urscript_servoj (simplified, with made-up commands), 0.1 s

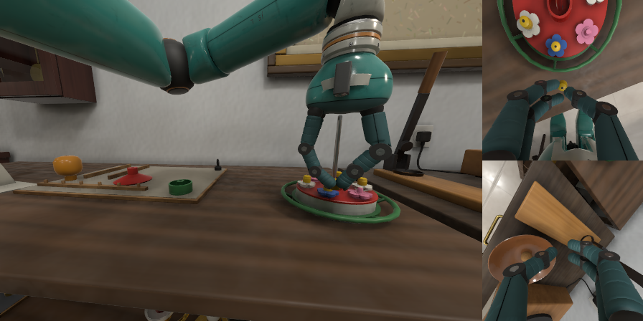R joints 131 66 -101 63 -56 68 134, 694 -243 160, 25 31 -92, 37 85 39, 15, tips 0 -17 145, 12 16 147, -12 16 147. L joints 110 49 -62 114 -85 99 -4, 423 50 85, -1 1 -100, -8 -100 0, 2, tips 0 11 145, 12 -13 146, -12 -5 144. Torso joints 366. Base. Head 31 10. Camera 172 48 145, 84 51 -17, 52 -85 0
right: servoj([2.2856, 1.1513, -1.7542, 1.1020, -0.9754, 1.1851, 2.3433])
right: rq_move(224)
right: set_thumb([0.000, -0.017, 0.145])
right: set_index([0.012, 0.016, 0.147])
right: set_middle([-0.012, 0.016, 0.147])
left: servoj([1.9160, 0.8501, -1.0888, 1.9921, -1.4843, 1.7324, -0.0729])
left: rq_move(250)
left: set_thumb([0.000, 0.011, 0.145])
left: set_index([0.012, -0.013, 0.146])
left: set_middle([-0.012, -0.005, 0.144])
set_torso([0.366])
set_base([0.000, 0.000, 0.0000])
set_head([0.5464, 0.1719])

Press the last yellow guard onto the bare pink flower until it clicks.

left: servoj([1.9305, 0.7852, -1.0950, 1.9316, -1.5030, 1.7436, -0.3396])
left: rq_move(255)
left: set_thumb([0.000, 0.007, 0.144])
left: set_index([0.012, -0.004, 0.143])
left: set_middle([-0.012, -0.005, 0.145])
set_head([0.5443, 0.1719])
